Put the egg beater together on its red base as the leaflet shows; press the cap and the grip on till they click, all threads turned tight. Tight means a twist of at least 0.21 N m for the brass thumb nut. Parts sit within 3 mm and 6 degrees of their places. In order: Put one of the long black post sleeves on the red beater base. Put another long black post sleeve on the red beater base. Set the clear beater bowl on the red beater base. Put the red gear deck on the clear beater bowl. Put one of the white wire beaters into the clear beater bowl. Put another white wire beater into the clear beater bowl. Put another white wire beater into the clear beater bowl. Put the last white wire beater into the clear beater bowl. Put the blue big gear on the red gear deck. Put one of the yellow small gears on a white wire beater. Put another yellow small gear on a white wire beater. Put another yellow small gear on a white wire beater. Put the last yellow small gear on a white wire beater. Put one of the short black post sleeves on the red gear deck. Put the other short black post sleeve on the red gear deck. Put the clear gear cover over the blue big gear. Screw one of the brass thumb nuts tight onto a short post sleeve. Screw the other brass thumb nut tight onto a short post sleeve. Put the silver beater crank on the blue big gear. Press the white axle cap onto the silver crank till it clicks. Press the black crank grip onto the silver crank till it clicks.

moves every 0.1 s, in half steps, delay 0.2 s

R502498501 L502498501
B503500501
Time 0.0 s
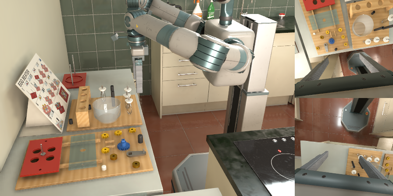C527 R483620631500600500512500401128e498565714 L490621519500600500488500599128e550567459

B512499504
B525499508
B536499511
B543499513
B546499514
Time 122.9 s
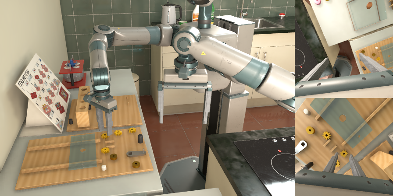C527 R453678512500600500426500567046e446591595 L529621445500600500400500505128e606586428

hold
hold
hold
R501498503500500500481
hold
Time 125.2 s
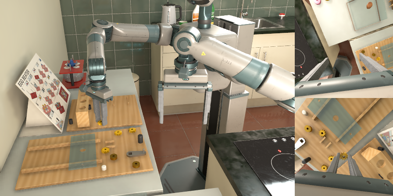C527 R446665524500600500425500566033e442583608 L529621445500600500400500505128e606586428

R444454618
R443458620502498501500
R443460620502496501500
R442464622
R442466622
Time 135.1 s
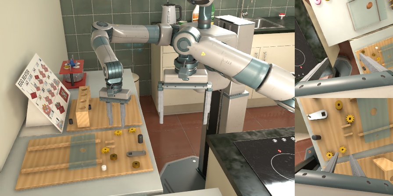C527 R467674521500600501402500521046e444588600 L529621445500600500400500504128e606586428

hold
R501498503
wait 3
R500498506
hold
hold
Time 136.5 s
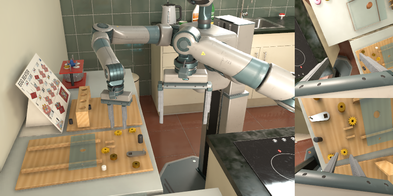C527 R467676519501600500402500520046e444589599 L529621445500600500400500505128e606586428

R501526496
R500520500
R501510503500500500500
R501504503
R501500503
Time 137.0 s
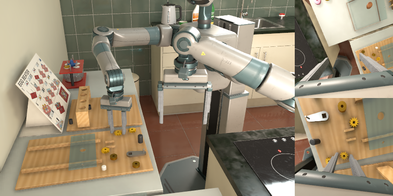C527 R467681518500600500402500518046e445592598 L529621445500600500400500505128e606586428

hold
R501498503500500500481
hold
hold
hold
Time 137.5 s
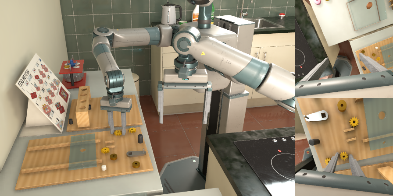C527 R467681518500600500402500518033e445593597 L529621445500600500400500505128e606586428

R501498503500500500493
hold
R501498503500500500504
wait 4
R494484515
R486470531500502500500
R471458562498506499500
R459454589500508500500
R448454611500510500500e468462610
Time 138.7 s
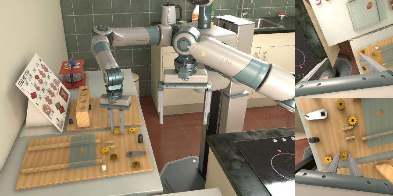C527 R463676524500600500402500520033e443590602 L529621445500600500400500505128e606586428

R445456620500510500500
R444458624500510500500
R444460624503508499500
R444462624503508499500
R444464624503508499500
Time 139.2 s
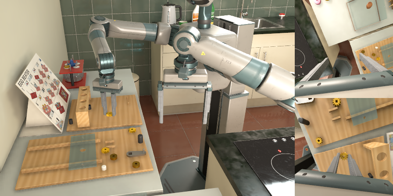C527 R452668546500600499404500527033e437583629 L529621445500600500400500505128e606586428

R444464624500510500500e502482627
R444464624500510500500e509482625
R441464625502510501500
R443466626502510501500
R441468625502510501500
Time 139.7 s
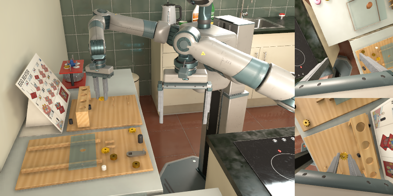C527 R440661573500600500406500533033e437579657 L529621445500600500400500505128e606586428

R443468626500510500500
R443468626503508499500e534498611
R443468626502508501500e537498601
R442470623502510501500e539500596
R442472623502510501500e541508592
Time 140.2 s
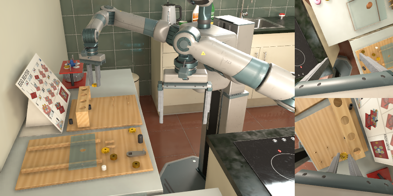C527 R426653602500600500408500540033e444579682 L529621445500600500400500505128e606586428

R441470625500510500500e542508584
R443472626500510500500
R443472626502510501500
R443474626502510501500
R441476625502508501500
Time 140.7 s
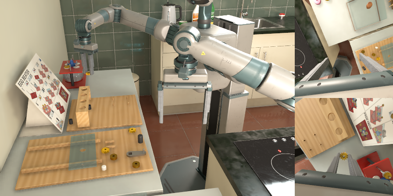C527 R414648626501600500411501546033e454581702 L529621446500600500400500505128e606586428

R441476625502508501500e534508547
R441478625502508501500e530506539
R443478626502510501500e526506533
R443482626502510501500e522508527
R443484626502510501500e518506521
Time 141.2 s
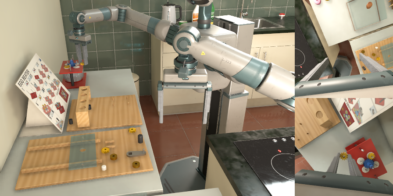C527 R401643652501600500414501552033e461583712 L529621446500600500400500505128e606586428

R441490625502510501500e513508516
R443494620502510501500e506502507
R455500599e503506503
R467502573502504501500e497504497
R482502542
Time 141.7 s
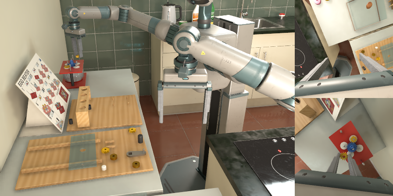C527 R389642678501600500418501558033e464585716 L529621446500600500400500505128e606586428

R493500519501502503500
hold
hold
hold
hold
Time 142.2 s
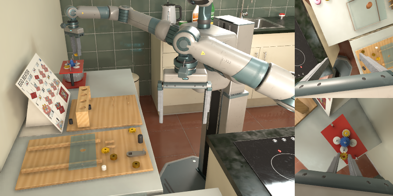C527 R387642683500600500419500559033e465585716 L529621446500600500400500505128e606586428

hold
hold
R503498497
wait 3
R503498499
hold
hold
R495510490
R492524482
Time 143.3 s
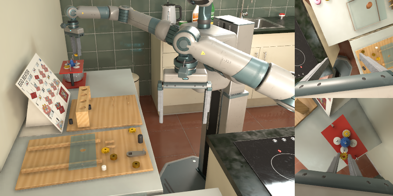C527 R387642683500600500419500559033e465585716 L529621446500600500400500505128e606586428

R492536482
R495540490
R499536497
R502530501
R502524501
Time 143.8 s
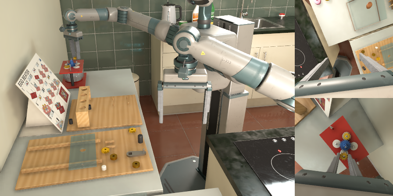C527 R385648680501600501419500559033e463587715 L529621446500600500400500505128e606586428

R502520501
hold
R502506501
hold
hold
